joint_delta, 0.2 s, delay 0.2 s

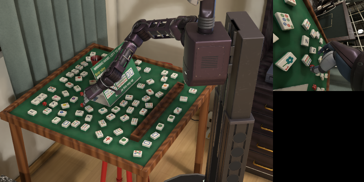R joints 61 51 -101 94 8 -42 47, 534 -245 63, 27 -41 -87, 83 55 0, 31, tips 13 9 104, 13 70 105, 5 36 62, -9 34 56, -18 33 50. Torso joints 711. Base. Camera 476 1558 1367, -8 -82 -57, -100 10 0

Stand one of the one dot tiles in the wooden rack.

R459477512451459524524492t500506500i500494500m500500500r500501500l500500500 B500500500
